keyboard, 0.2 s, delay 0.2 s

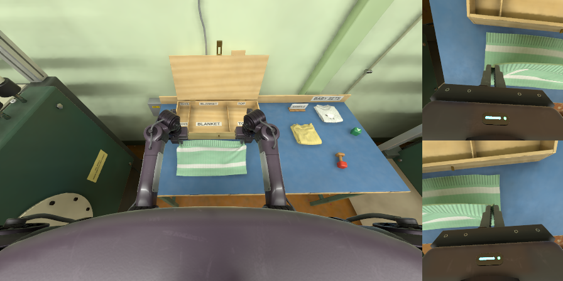R 169 626 394, 0 99 14, 100 0 1, 6. L -163 625 391, 0 99 15, 100 0 1, 7. Base. Head 0 57. Camera 785, 0 84 54, 100 0 0

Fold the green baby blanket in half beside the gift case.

R> a1 f19 w13 k1 z2 L> f19 w14 k1
